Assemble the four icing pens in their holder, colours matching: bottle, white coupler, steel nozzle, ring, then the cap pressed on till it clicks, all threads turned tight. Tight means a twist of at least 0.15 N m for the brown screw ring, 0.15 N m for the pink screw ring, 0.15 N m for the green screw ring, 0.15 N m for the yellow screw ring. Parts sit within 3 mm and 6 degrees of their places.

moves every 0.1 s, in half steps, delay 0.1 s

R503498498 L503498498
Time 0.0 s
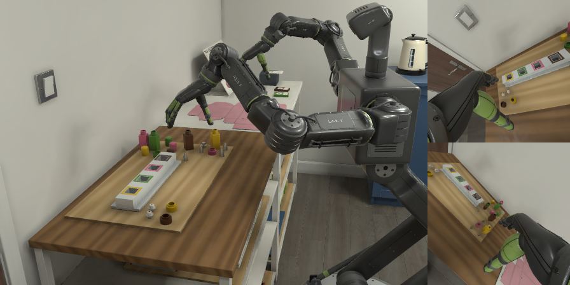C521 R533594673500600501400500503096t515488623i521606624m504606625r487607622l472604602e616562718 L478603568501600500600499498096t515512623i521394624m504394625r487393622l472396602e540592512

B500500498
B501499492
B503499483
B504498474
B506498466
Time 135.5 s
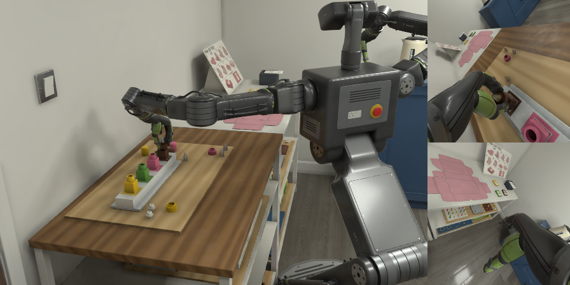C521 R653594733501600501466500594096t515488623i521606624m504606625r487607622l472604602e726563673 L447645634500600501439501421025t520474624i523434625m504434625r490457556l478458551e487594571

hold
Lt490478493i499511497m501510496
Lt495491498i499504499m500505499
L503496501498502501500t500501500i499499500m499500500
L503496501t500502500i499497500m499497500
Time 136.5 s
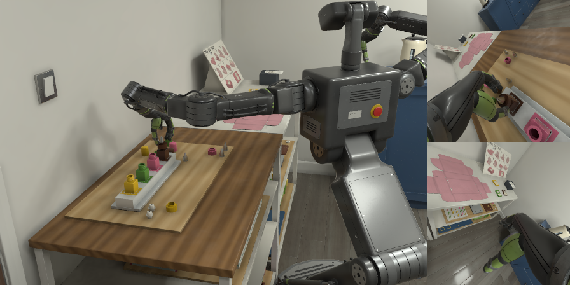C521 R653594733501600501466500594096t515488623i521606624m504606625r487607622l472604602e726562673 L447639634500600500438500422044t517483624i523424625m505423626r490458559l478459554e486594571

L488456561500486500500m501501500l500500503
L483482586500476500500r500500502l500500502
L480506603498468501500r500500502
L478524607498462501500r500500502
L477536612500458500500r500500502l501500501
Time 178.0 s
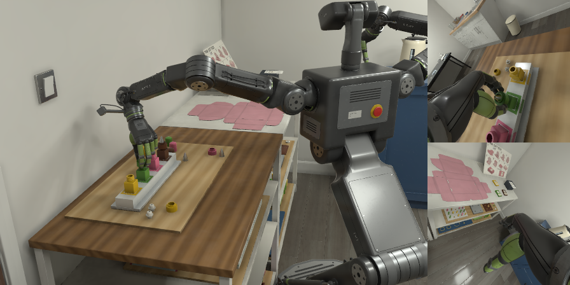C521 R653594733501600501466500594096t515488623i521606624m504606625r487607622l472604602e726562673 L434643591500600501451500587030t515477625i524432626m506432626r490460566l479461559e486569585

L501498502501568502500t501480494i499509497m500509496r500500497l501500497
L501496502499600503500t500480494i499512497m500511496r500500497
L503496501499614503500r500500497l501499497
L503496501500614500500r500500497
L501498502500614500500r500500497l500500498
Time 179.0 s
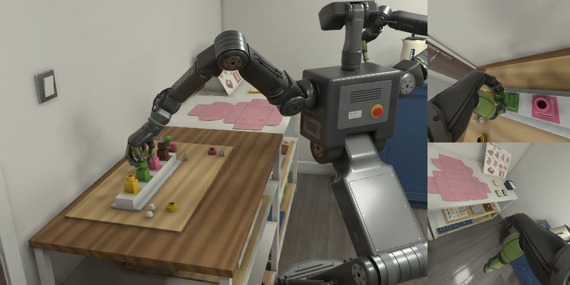C521 R653594733501600501466500594096t515488623i521606624m504606625r487607622l472604602e726562673 L434643591500600500597500526027t516474624i524433625m507432625r491460558l479460553e509550565

L499498503500552500500
L499498503500550500500r500498499l500499499
L499498503500550500500
L498496501498548501500
L501498502498548501500
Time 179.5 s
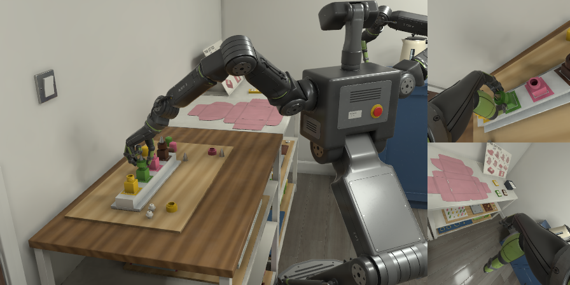C521 R653594733501600500466500594096t515488623i521606624m504606625r487607622l472604602e726562673 L434643591500600500597500477027t516474624i524433625m507432625r490458556l478458551e514552558

L501498502500550500500
L499498503500550500500
L501498504498558501500
L501498504498570501500
L502498503501580502500
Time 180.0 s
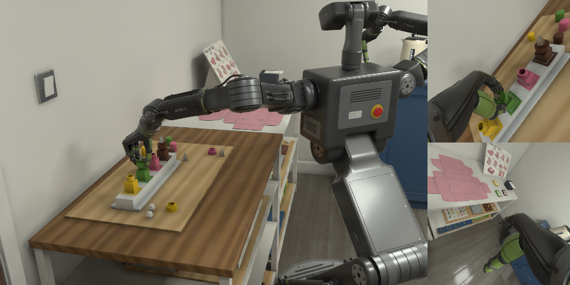C521 R653594733500600501466500594096t515488623i521606624m504606625r487607622l472604602e726562673 L434644591501600500575500434027t516474624i524433625m507432625r490458556l478458551e516575542

L501498502500592500500
L501498502498606501500
L501498504499614503500
L501498504498616501500
L502496503498606501500
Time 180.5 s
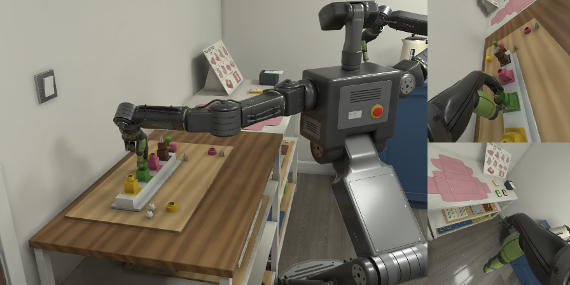C521 R653594733501600501466500594096t515488623i521606624m504606625r487607622l472604602e726562673 L434644590500600501492501400027t516474624i524433625m507432625r490458556l478458551e503595549

L502496503500588500500
L503498501499556498500
L503498501497524499500
hold
hold
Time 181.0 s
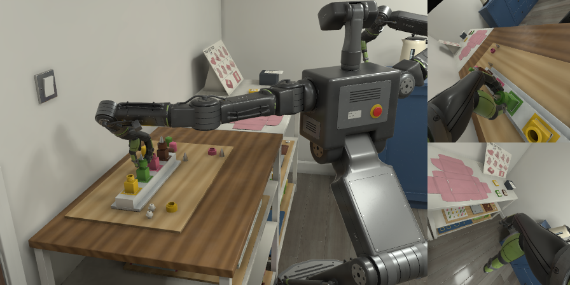C521 R653594733501600501466500594096t515488623i521606624m504606625r487607622l472604602e726563673 L434644591500600501441501419027t516474624i524433625m507432625r490458556l478458551e489596566

hold
L501498502500496500500t500481495i499509498m499509497r500499499
L501498502500492500500t500492498i499504499m500504499
L501498502499476498500t500501500i500499500m500499500r500501500
L501498502499458498500t501503500i500497500m500498500r500501500
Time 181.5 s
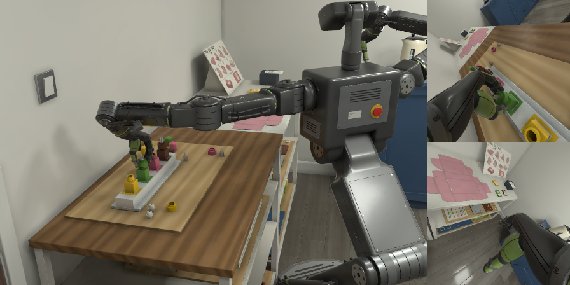C521 R653594733501600501466500594096t515488623i521606624m504606625r487607622l472604602e726563673 L434644591500600501445501416028t515475624i524432625m506432625r490457556l478458551e490595565

L503498501498428501500t501504500i500495500m500496500
L503498501498404501500t501507500i500492500m500493500r500500503l500501502
L503496501501392502500t500506500r500501503l500502505e583478415
L502496503503392501500t500503500i500497500r500501507l500501504
L502496503503396501500
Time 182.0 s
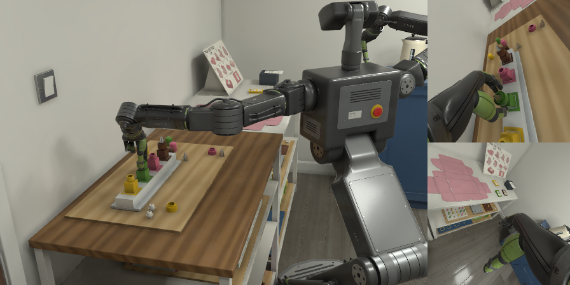C521 R653594733501600501466500594096t515488623i521606624m504606625r487607622l472604602e726563673 L434644590500600499520499402044t515483624i524424625m506424626r490459559l478460554e504593548

L499498503500402500500i499500500r500500503l500500502
L499498503500414500500r500500502
L499498503500428500500r500500502
L498498501500434500500l501500502
L499498503500438500500r500500502e492382563
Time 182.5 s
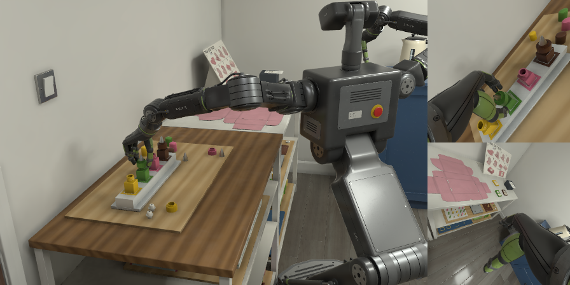C521 R653594733501600501466500594096t515488623i521606624m504606625r487607622l472604602e726562673 L434644590501600500584499446044t515483624i523424625m506424626r490460564l478460557e516574543

L502498503501446502500
L501498502500450500500l500500501
L501498502502452499500l500501501e480432586
L499500503502452499500e488470547
L499500503500440500500e490504507
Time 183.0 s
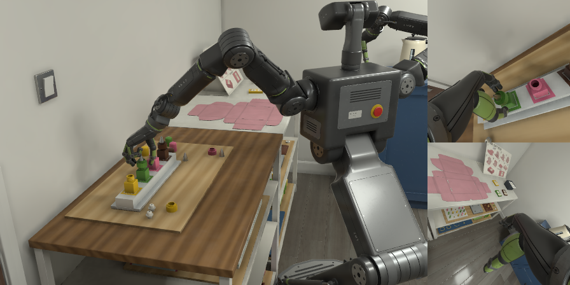C521 R653594733501600500466500594096t515488623i521606624m504606625r487607622l472604602e726562673 L434644591501600500600499491044t515483624i523424625m506424626r490460566l479461559e512548564

L497498499500420500500
L497496499500404500500
L500498500498394501500
L499498503497392499500
L499498503499390498500
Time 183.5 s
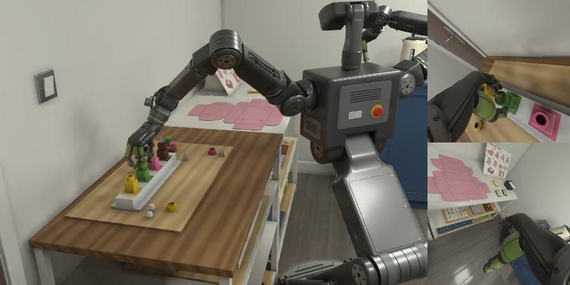C521 R653594733501600501466500594096t515488623i521606624m504606625r487607622l472604602e726562673 L434643590500600500574500567044t515483624i523424625m506424626r490460566l479461559e505550570

L501500502502390499500
L503500501500390500500
L502500499499392498500e452548547
L502498499499392498500
L503498501499398498500
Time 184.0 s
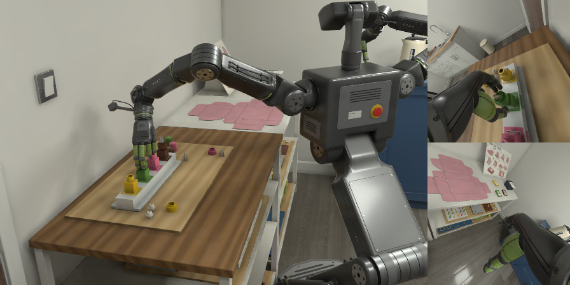C521 R653594733501600501466500594096t515488623i521606624m504606625r487607622l472604602e726562673 L434643591500600500482500598044t515483624i523424625m506424626r490460566l479461559e491561583

L503498501499412498500e474550525
L502498499500436500500e482528527
L502496499500468500500
L503496501
hold
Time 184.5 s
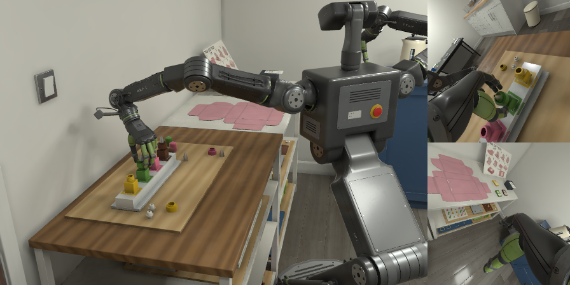C521 R653594733501600501466500594096t515488623i521606624m504606625r487607622l472604602e726563673 L434643591501600500430500571044t515483624i523424625m506424626r490460566l479461559e484571589

hold
hold
Le501506490
Le499516481
hold
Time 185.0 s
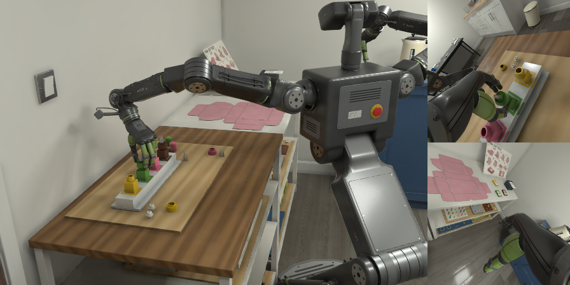C521 R653594733501600501466500594096t515488623i521606624m504606625r487607622l472604602e726562673 L434643591501600500430500572044t515483624i523424625m506424626r490460566l479461559e484572589

hold
hold
L501496502500502500500t500496500i500504500m500505500
L501496502500506500500t500488500i500512500m500512500
L501498502500508500500m500512500
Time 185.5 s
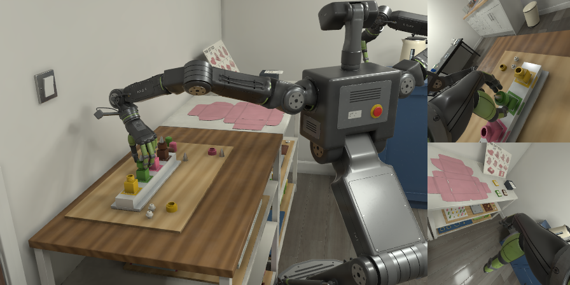C521 R653594733501600501466500594096t515488623i521606624m504606625r487607622l472604602e726562673 L434643591501600500431500573039t516481624i523426625m506426626r490460566l479461559e484573587

L503498501500510500500t499491500i500505500m500506500e504484507
L503498501501522502500t500497499
L501498502499536503500t500488497i499505498m500505497r500500498l500500498
L501498502500560500500t501480494i499509497m499510495r500500497l501500497
L501498502500582500500t501478493i499510497
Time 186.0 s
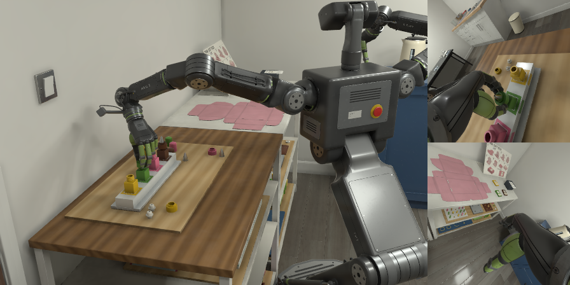C521 R653594733501600501466500594096t515488623i521606624m504606625r487607622l472604602e726562673 L434643591500600500450500586028t516476624i523432625m506432626r491460565l479461558e486569587

L501498502500592500500t501478493i499511497m500511496r500500497l501499497
L503498501501592502500t501479494r499500497
L503498501501580502500l500500498
L501498502500564500500r500500497l500500498
L501498502500536500500
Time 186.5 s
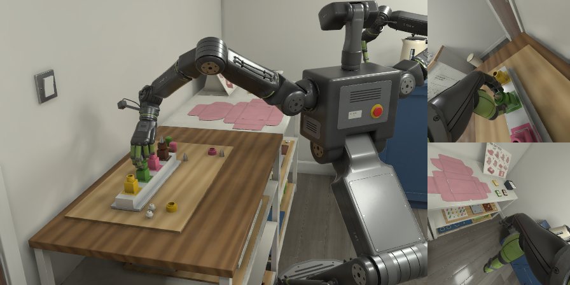C521 R653594733501600501466500594096t515488623i521606624m504606625r487607622l472604602e726562673 L434643591500600501526499597027t516475624i524433625m507433625r490460561l479460555e495556580

Lr500499497l500499498
hold
hold
L501498502500496500500t500489497i499505499m499506498
L501498502500492500500t501500500i500500501m500501500r500501501l500500501
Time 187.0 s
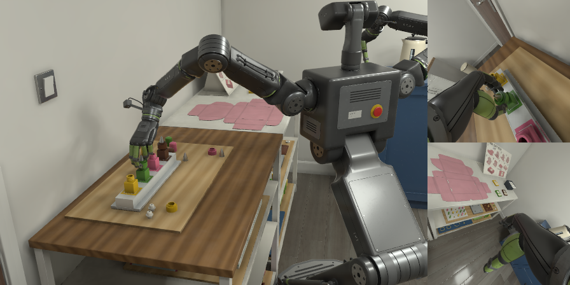C521 R653594733501600501466500594096t515488623i521606624m504606625r487607622l472604602e726562673 L434643591500600501535499594027t516475624i524433625m507433625r490459558l479460552e497554579

L501498502500478500500t500502500i500498500m500498500
L501498502500458500500t500504500i500496500m501496500r500500501
L501498502498434501500t500507500i500492500m500491500r500500502l500500501
L501498502499418498500t500506500l501502503
L501498502499422498500t499503500m499496500r500500502
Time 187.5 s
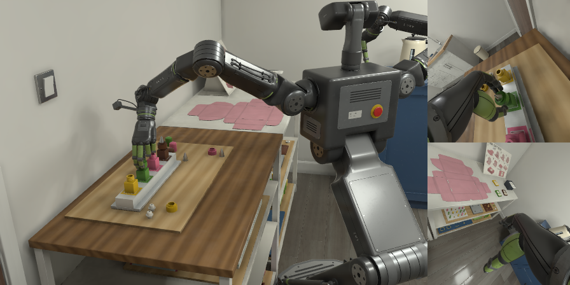C521 R653594733501600501466500594096t515488623i521606624m504606625r487607622l472604602e726562673 L434643591500600500497500600040t516482624i524427626m507426625r490460560l478460554e493558582

L501498502499434498500r500500502l501501503
L503498501500462500500r500500502
Lr500500502l500500502
Lr500500502l500500502
Lr500500502
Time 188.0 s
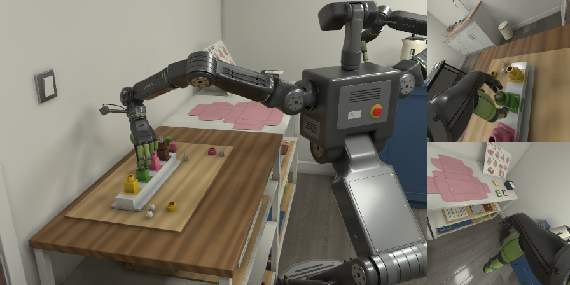C521 R653594733501600501466500594096t515488623i521606624m504606625r487607622l472604602e726562673 L434643591500600500459500591044t515483624i524424626m506424625r490460563l479461557e487567585

L500498500r500500502
Lr500500502l500500501e499510491
Le497522481
Le497524478
L501498502e497524481
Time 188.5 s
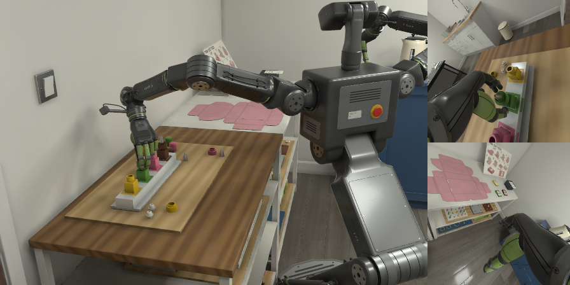C521 R653594733501600500466500594096t515488623i521606624m504606625r487607622l472604602e726563673 L434643591500600500459500591044t515483624i524424626m506424625r490460566l479461559e487569583

Le498518487
hold
hold
Lt500499500i500502500m500501500
L501496502500504500500t500488500i500513500m500512500
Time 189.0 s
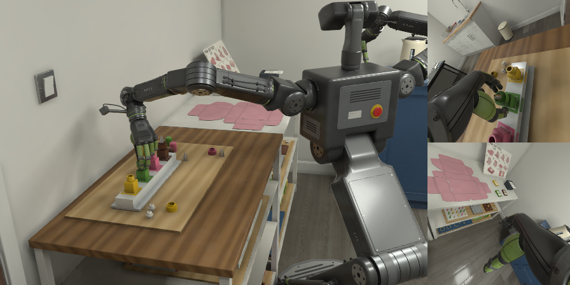C521 R653594733501600501466500594096t515488623i521606624m504606625r487607622l472604602e726562673 L434643591500600500459500591044t515483624i524424626m506424625r490460566l479461559e487572580

L501496502500506500500m500512500
L503498501500508500500t500489500i500507500m500508500
L503498501500510500500t500499499i499503499m500501499
L501498502500520500500t501491498i499506498m500504498r500500499l500499499
L500498500500536500500t502483495i498510497m500508496r500500497l501500497
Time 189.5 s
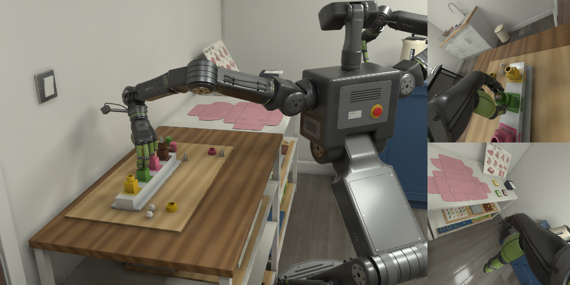C521 R653594733501600501466500594096t515488623i521606624m504606625r487607622l472604602e726562673 L434643591500600500466500594029t515477625i524433626m506432626r490460566l479461559e487571580

L500498500501568502500t502477493i498512496m500510496
L501498502501596502500t502478494r500500497l501499497
L501496502499608503500i498512497m500510497r500500497l501499497
L501498502498610501500r500500497
L501498502500610500500r500500497l500500498
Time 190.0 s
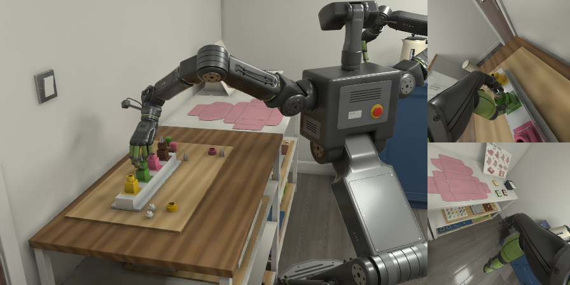C521 R653594733501600501466500594096t515488623i521606624m504606625r487607622l472604602e726562673 L434644590500600500541500591027t515475624i524434626m506433625r490460561l479460555e496560573

L502498503500610500500
L502498503501610502500r500499497l500500498
L502498503503606501500
L502500503502586499500e534490475
L499500503500564500500r499499499l500499499e516488494
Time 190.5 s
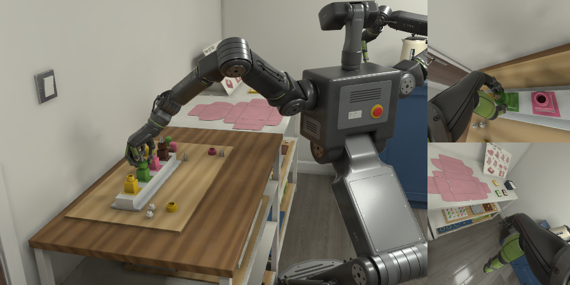C521 R653594733501600501466500594096t515488623i521606624m504606625r487607622l472604602e726562673 L434644590500600500599499515027t515475624i524434626m506433625r491459557l479460552e511554560

L501500504500552500500
L499500503500548500500
L498498501500550500500t501478494r500499499l500499499
L498498501500554500500
L501500502500556500500
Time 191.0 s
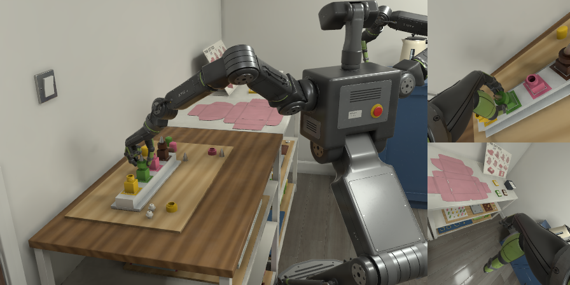C521 R653594733501600500466500594096t515488623i521606624m504606625r487607622l472604602e726562673 L434644591500600500594500467027t515475624i524434626m506433625r490458556l478459551e515558553

L502500503500556500500
L502498503498566501500
L501498504498580501500
L501500502498590501500
L501500502498600501500
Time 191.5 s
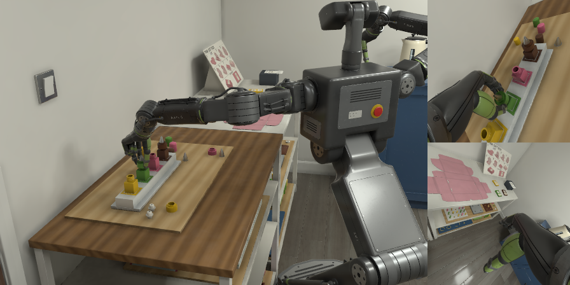C521 R653594733500600501466500594096t515488623i521606624m504606625r487607622l472604602e726562673 L434644591501600500557500418027t515475624i524434626m506433625r490458556l478458551e515584541

L501498502500608500500
L501498502500612500500
L501498502498608501500
L504498502498592501500
L504498502498574501500
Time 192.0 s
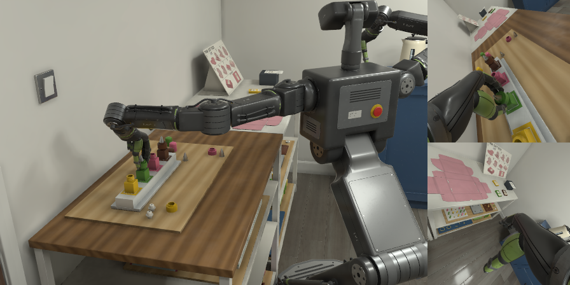C521 R653594733501600501466500594096t515488623i521606624m504606625r487607622l472604602e726562673 L434644591500600501464501407027t515475624i524434626m506433625r490458556l478458551e496596556

L503498501499542498500
hold
hold
L503498501498500501500
hold
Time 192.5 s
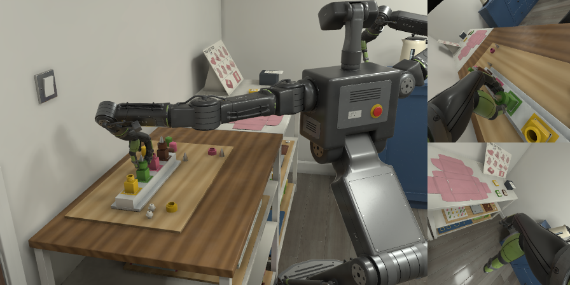C521 R653594733501600501466500594096t515488623i521606624m504606625r487607622l472604602e726563673 L435644591501600501441501419027t514475624i524434626m506433625r490458556l478458551e489596566

hold
L501498502500496500500t501485496i499509497m500507497r500499500
L501498502500492500500t500496499i500503499m500502499r500499500
L501498502500476500500t500501500i500499500m500499500r500501500
L501498502500456500500t500503500i499496500m500497500r500501500
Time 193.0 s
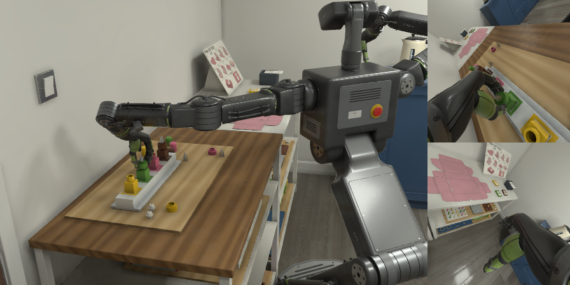C521 R653594733501600501466500594096t515488623i521606624m504606625r487607622l472604602e726562673 L435645591500600501445501416028t514476624i524434626m506433625r490457556l478458551e490596565

L501498502498428501500t501505500i499493500m500494500
L501498502500404500500t501508500i499488500m500491500r500501502l500501501
L503496501500392500500t501505500i500492500m500493500r500501506l500502505
L503496501500390500500t500502500i500497500m500497500l500501504e581464431
L501496502501396502500t500499500l501501506
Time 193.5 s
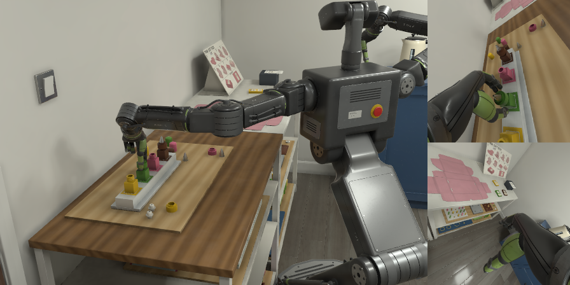C521 R653594733501600501466500594096t515488623i521606624m504606625r487607622l472604602e726562673 L434645590501600499521499402046t515484624i523422626m507423625r490459560l478460554e505594548

L501498504501402502500r500500502
L499498503500414500500r500500502l501501504
L499498503500428500500r500500502l500500502
L499498503501436502500r500500502e502394539
L499498503503438501500r500500502
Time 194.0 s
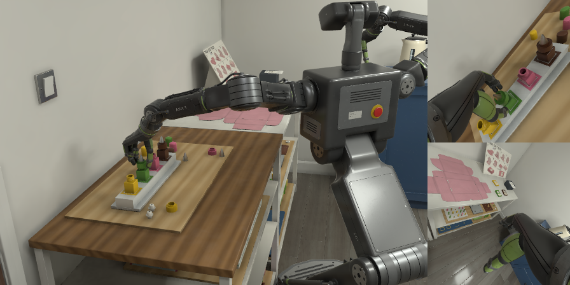C521 R653594733501600501466500594096t515488623i521606624m504606625r487607622l472604602e726562673 L434644590500600499585499447044t515483624i523423626m507423625r490459564l479461559e516574543

L501498502502444499500
L501498502500448500500
L499498503500452500500e479432584
L501500504502452499500
L500498500502444499500
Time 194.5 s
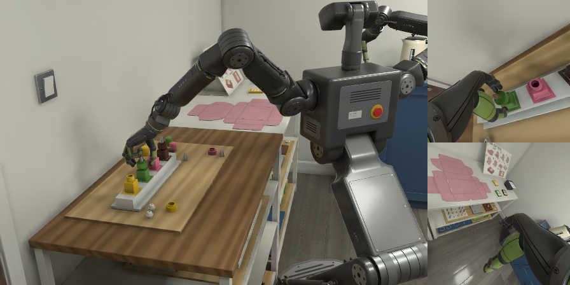C521 R653594733501600501466500594096t515488623i521606624m504606625r487607622l472604602e726562673 L434644591500600500600500492044t515483624i523423626m507423625r490459566l479461559e512548564

L499498498500422500500
L497498499500404500500
L498498501500396500500
L499498503499392498500
L501498502499390498500
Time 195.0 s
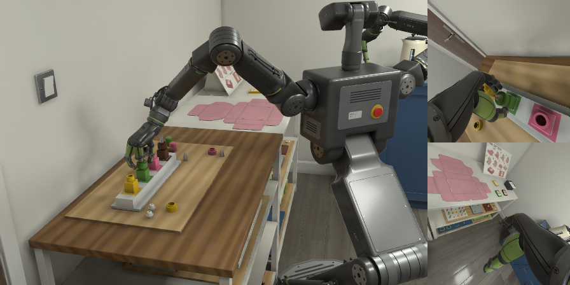C521 R653594733501600501466500594096t515488623i521606624m504606625r487607622l472604602e726563673 L434644590500600501575500566044t515483624i523423626m507423625r490459566l479461559e505548573

L503500501499388498500
L502500499499388498500
L502500499499392498500
L503498501499408498500
L503498501500430500500
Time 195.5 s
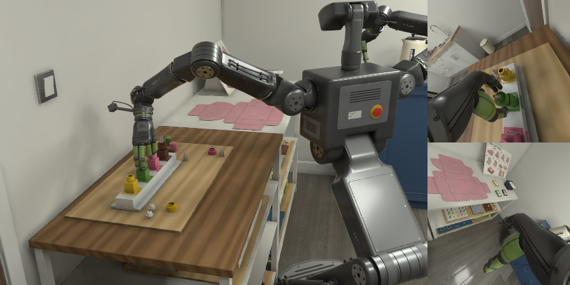C521 R653594733501600501466500594096t515488623i521606624m504606625r487607622l472604602e726563673 L434644591500600500483500598044t515483624i523423626m507423625r490459566l479461559e491560584

L503498501500460500500
hold
hold
hold
hold
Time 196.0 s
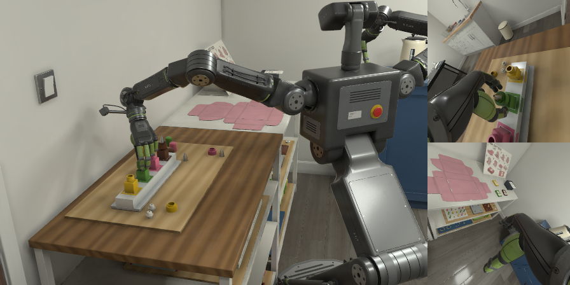C521 R653594733501600501466500594096t515488623i521606624m504606625r487607622l472604602e726563673 L434644591500600500459500591044t515483624i523423626m507423625r490459566l479461559e487566587

L500496500e498510487
Le499520477
Le498526475
hold
hold
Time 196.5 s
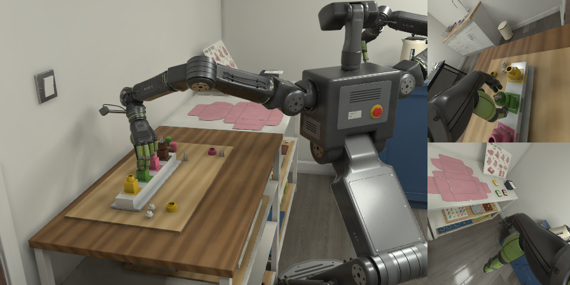C521 R653594733501600501466500594096t515488623i521606624m504606625r487607622l472604602e726563673 L434644590500600501459500591044t515483624i523423626m507423625r490459566l479461559e487569583

hold
L502498503500502500500t500497500i500505500m500504500
L501498502500506500500t500488500i500513500m500512500
L501496502500508500500i500513500m500512500
L501496502500512500500t500490500i500507500m500506500
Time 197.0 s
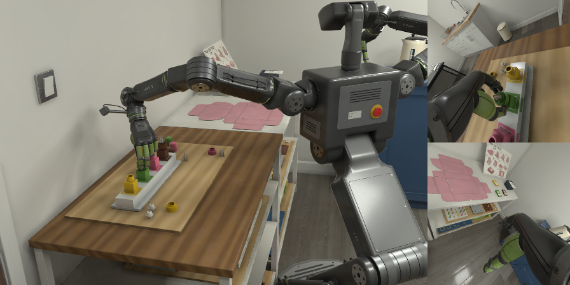C521 R653594733501600501466500594096t515488623i521606624m504606625r487607622l472604602e726563673 L434644590500600500462500592031t515477625i523431626m507431626r490459566l479461559e487570582

L503498501500522500500t501496499i500503499m500502499
L503498501499536503500t501488496i499506497m499505497r500500498l500500498
L501498502499566503500t502480494i499510497m499509496r500500497
L501496502500594500500t501478493i499511496m499510496l501500497
L501496502500608500500t501478494i499512497r500500497
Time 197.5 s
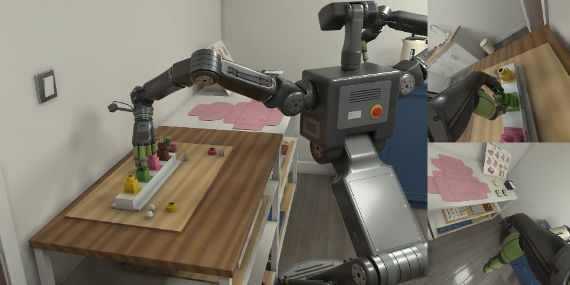C521 R653594733501600501466500594096t515488623i521606624m504606625r487607622l472604602e726563673 L434644591500600500501500600027t516476624i524433625m506433625r490459563l478461558e491564580

L501496502501612502500r500500497l501499498
L501496502501610502500l500500498
L501498502500610500500r500500497l500500498
L502498503500610500500
L502498503501606502500r500499497l500499498
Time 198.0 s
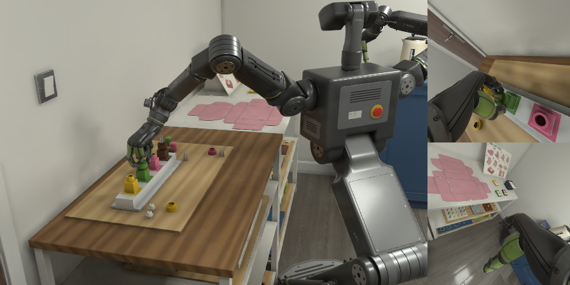C521 R653594733501600501466500594096t515488623i521606624m504606625r487607622l472604602e726562673 L434644590501600500586499551027t515475624i524434626m506433625r491459559l479460554e505553567

L501498502501584502500e533492470
L501498502501560502500e517486496
L501498502500548500500r499499498l500499498
L499498503500546500500
L498498501500548500500
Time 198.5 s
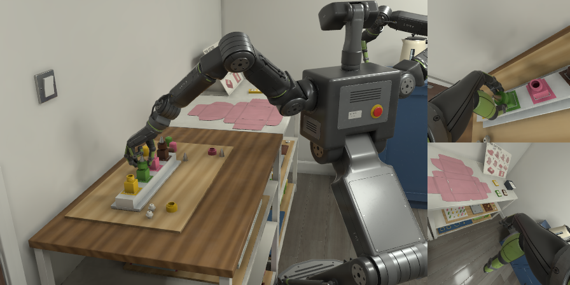C521 R653594733501600501466500594096t515488623i521606624m504606625r487607622l472604602e726562673 L434644590500600500599500487027t515475624i524434626m506433625r490458556l478459552e513550561

L498498501500552500500
L500498500500554500500
L501498502498556501500
L502498503498562501500
L501498504498574501500
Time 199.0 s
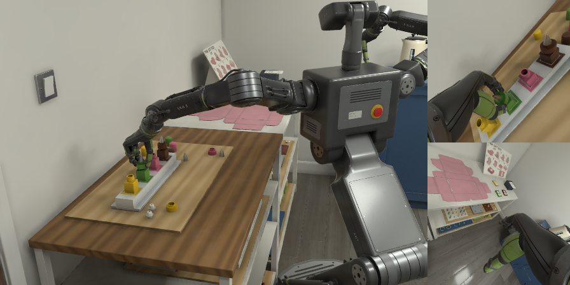C521 R653594733500600501466500594096t515488623i521606624m504606625r487607622l472604602e726562673 L434645590500600500581500442027t515475624i524434626m506433625r490458556l478459551e517572544

L499498503498586501500
L501498502498598501500
L501498502500608500500
L501498502500610500500
L501498502498610501500
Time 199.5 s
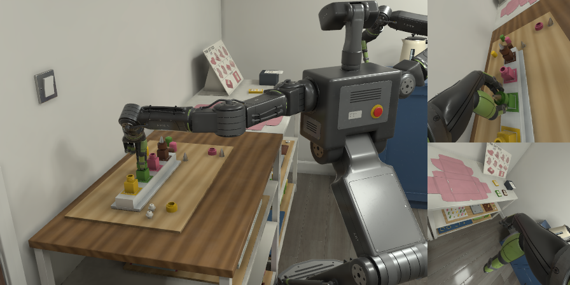C521 R653594733501600501466500594096t515488623i521606624m504606625r487607622l472604602e726562673 L434645590500600501508501400027t515475624i524434626m506433625r490458556l478459551e506594546

L504496502498598501500
L504496502498582501500
L503498501497550499500
L503498501497520499500t500479494m501510497r500499500
hold
